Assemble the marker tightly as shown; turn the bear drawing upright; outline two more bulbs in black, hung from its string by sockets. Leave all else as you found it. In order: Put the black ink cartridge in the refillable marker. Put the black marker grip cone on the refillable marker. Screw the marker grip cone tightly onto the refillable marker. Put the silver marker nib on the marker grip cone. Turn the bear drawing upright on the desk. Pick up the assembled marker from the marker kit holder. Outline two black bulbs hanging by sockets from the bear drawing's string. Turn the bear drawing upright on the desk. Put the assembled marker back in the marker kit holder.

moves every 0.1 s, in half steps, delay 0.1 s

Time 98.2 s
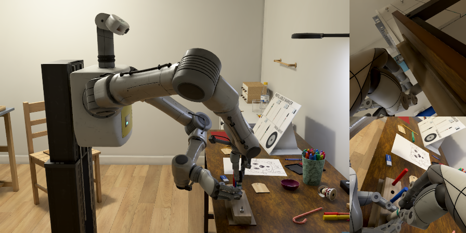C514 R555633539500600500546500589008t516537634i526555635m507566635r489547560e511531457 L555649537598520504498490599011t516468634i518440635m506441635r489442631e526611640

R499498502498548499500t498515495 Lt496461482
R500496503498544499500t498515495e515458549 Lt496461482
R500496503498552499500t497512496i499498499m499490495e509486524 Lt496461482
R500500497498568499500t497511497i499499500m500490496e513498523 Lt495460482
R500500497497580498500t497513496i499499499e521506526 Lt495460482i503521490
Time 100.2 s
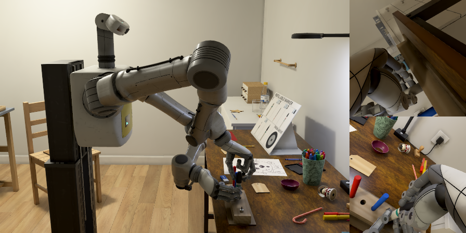C514 R556632538499600499600501494012t516534634i526557635m507569636r489547560e520527470 L555648537598520504498490600011t516466634i526439635m506440635r489440631e526612640

R502498501501460498500t499491500i501515500m500508500r500498505 Lt494462483
R500498500500430500500t498489500i501518500m500507500r500499506 Lt494462483
R499498502500404500500t499493500i499515500m500503500r500499506e453512436 Lt495462483
R499498502503390500500t500499501i499506501r500499505 Lt495462483
R500496500503384500500t500503501i499500501m500498500r500498504 Lt495462483
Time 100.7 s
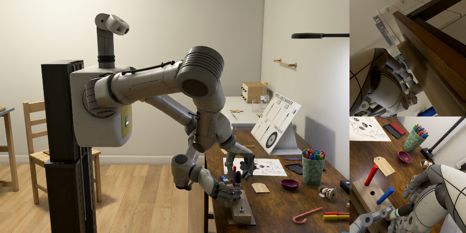C514 R556633538499600498589501545038t514523634i526577635m507577636r489545567e513530460 L554648537598520504498490600011t516467634i526439635m507440635r489441631e526612640

R499494502503384500500t500503500r500499503 Lt495462483
R498494503503384500500 Lt495462483
R499496502503384500500r500500501e536478555 Lt495462483
R499496502502384501500e542512550 Lt495462483
R497498498500384503500e547548541 Lt495462483i496517493
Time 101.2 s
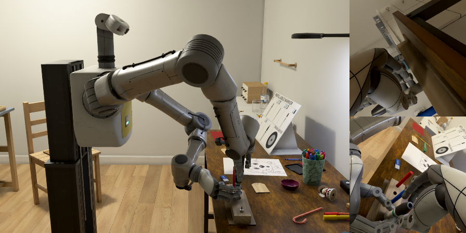C514 R556632538502600500509500600033t515526634i525575636m507575636r489543571e514523464 L554648537598520504498490600011t516467634i526439635m507440635r489441631e526612640

R496500495498384503500e546568535 Lt495462483
R498500493496398502500 Lt495462483
R496500495496418502500 Lt495462483i497518493
R497498498499446502500 Lt495462483
R497498500499474502500 Lt495462483i498518492
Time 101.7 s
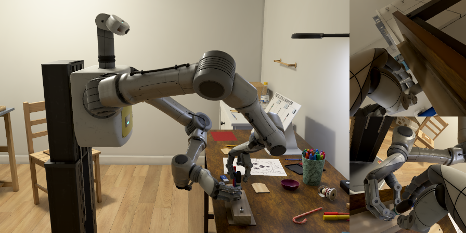C514 R556633538501600501431500573033t515526634i525575636m507575636r489543571e523533474 L554648537598520504498490600011t516467634i524439635m507440635r489441631e526612640

R498498499 Lt495462483
Lt495462483
Lt495462483i496516493
Lt495462483
R497498500 Lt495462483
